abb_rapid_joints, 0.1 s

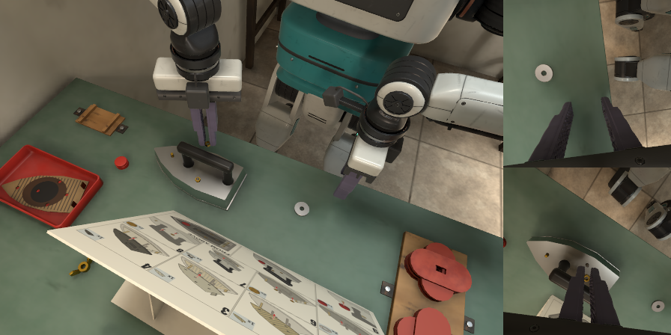R joints 103 37 -99 115 -83 83 -135, 402 -121 111, 3 2 -100, -53 85 0, 9. L joints 98 44 -105 133 -92 80 6, 310 148 53, 0 0 -100, -99 -13 0, 46. Torso joints 316. Base. Camera 666 118 580, -46 -24 -86, -52 85 4
T_ROB_R: MoveAbsJ [102.8,37.1,-99.1,114.7,-82.9,83.0,-135.3], vmax, fine, tool0;
T_ROB_R: g_MoveTo 9.2;
T_ROB_L: MoveAbsJ [97.7,43.7,-104.6,133.4,-92.3,79.6,6.3], vmax, fine, tool0;
T_ROB_L: g_MoveTo 45.6;
Set_torso [316.4];
Set_base [0.0,0.0,0.0];

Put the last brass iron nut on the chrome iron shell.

T_ROB_R: MoveAbsJ [99.4,37.2,-101.2,115.4,-87.4,80.0,-134.4], vmax, fine, tool0;
T_ROB_R: g_MoveTo 0.3;
T_ROB_L: MoveAbsJ [97.7,43.8,-104.6,133.4,-92.3,79.6,6.3], vmax, fine, tool0;
